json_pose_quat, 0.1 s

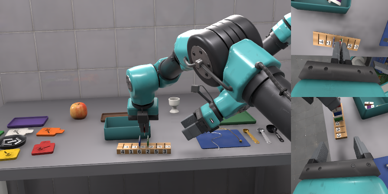R 715 -94 938, 61 58 -53, 69 -73 -1, 74. L 814 5 951, 27 -28 -92, -72 -69 0, 4. Camera 58 687 1351, 71 -65 -28, -68 -73 -3
{"right": {"position": [0.715, -0.094, 0.938], "rotation": [0.181, -0.814, -0.323, -0.447], "gripper": 0.074}, "left": {"position": [0.814, 0.005, 0.951], "rotation": [0.076, 0.901, -0.385, 0.184], "gripper": 0.004}}

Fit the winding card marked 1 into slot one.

{"left": {"position": [0.840, 0.031, 0.945], "rotation": [0.076, 0.901, -0.385, 0.185], "gripper": 0.006}}
